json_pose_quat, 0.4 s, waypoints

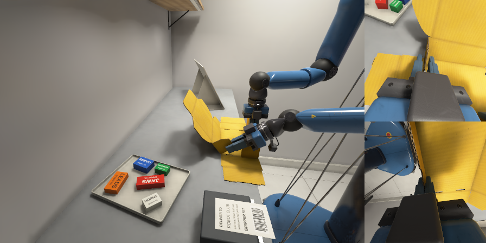R 409 -44 40, -5 0 -100, 100 0 -5, 7. L 517 107 42, 82 -1 -57, 0 -100 0, 18. Base. Camera 595 693 423, 16 -89 -44, -98 -18 0
{"right": {"position": [0.409, -0.044, 0.040], "rotation": [0.017, -0.705, -0.709, 0.016], "gripper": 0.007}, "left": {"position": [0.517, 0.107, 0.042], "rotation": [0.003, 0.887, -0.001, 0.462], "gripper": 0.018}, "base": [0.000, 0.000, 0.000]}

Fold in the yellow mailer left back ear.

{"right": {"position": [0.410, -0.043, 0.038], "rotation": [0.018, -0.707, -0.707, 0.018], "gripper": 0.000}, "left": {"position": [0.514, 0.107, 0.080], "rotation": [0.003, 0.942, -0.072, 0.327], "gripper": 0.039}}
